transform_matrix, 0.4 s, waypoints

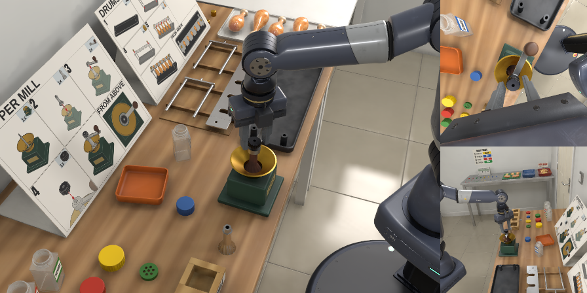R 380 -308 169, 0 0 -100, -94 35 0, 39. Camera 975 278 976, -46 -54 -70, -76 64 0
matrix: -0.349 -0.937 -0.003 0.380 -0.937 0.349 -0.004 -0.308 0.005 0.001 -1.000 0.169; gripper: 0.039

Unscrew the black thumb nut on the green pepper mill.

matrix: -0.925 -0.379 0.002 0.380 -0.379 0.925 -0.002 -0.308 -0.001 -0.002 -1.000 0.169; gripper: 0.000
